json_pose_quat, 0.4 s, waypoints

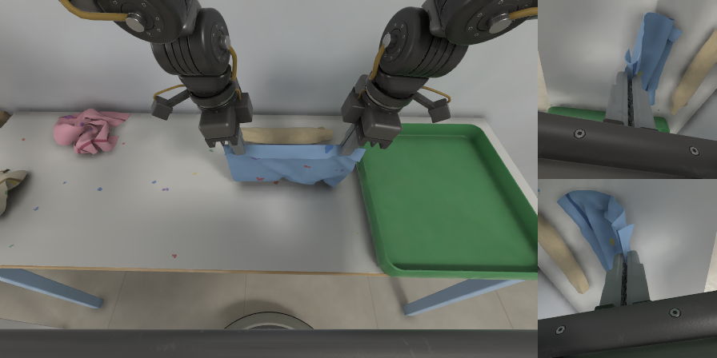R 454 -148 200, 9 17 -98, -100 2 -9, 2. L 456 57 199, 8 -18 -98, 100 -2 9, 2. Base. Head 0 55. Camera 122 0 567, 57 0 -82, 0 -100 0
{"right": {"position": [0.454, -0.148, 0.200], "rotation": [0.092, -0.698, 0.710, 0.030], "gripper": 0.002}, "left": {"position": [0.456, 0.057, 0.199], "rotation": [0.092, 0.714, 0.693, -0.031], "gripper": 0.002}, "base": [0.000, 0.000, 0.000], "head": [0.001, 0.959]}

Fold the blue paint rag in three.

{"right": {"position": [0.492, -0.149, 0.241], "rotation": [0.093, -0.698, 0.710, 0.029], "gripper": 0.003}, "left": {"position": [0.495, 0.056, 0.240], "rotation": [0.090, 0.714, 0.694, -0.033], "gripper": 0.003}}
